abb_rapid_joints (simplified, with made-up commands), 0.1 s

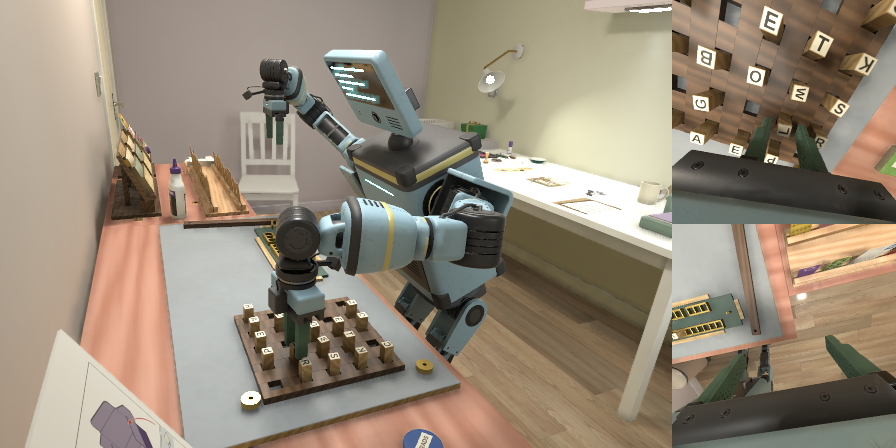R joints 168 62 -104 105 -55 116 -132, 365 -350 1257, 0 0 -100, 0 -100 0, 110. L joints 133 58 -106 75 -81 93 -156, 551 460 1041, 0 0 -100, -13 99 0, 33. Torso joints 435. Base. Camera 761 1087 1509, -38 -86 -35, -92 39 4
T_ROB_R: MoveAbsJ [168.2,61.9,-104.5,104.6,-55.2,116.1,-132.3], v10, fine, tool0;
T_ROB_R: g_MoveTo 110.0;
T_ROB_L: MoveAbsJ [132.6,57.7,-106.1,75.4,-80.5,92.9,-156.2], v10, fine, tool0;
T_ROB_L: g_MoveTo 33.4;
Set_torso [435.4];
Set_base [0.0,0.0,0.0];

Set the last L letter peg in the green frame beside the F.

T_ROB_L: MoveAbsJ [131.9,57.9,-106.2,75.8,-80.7,92.0,-156.1], v60, fine, tool0;
Set_base [-0.1,0.1,0.0];
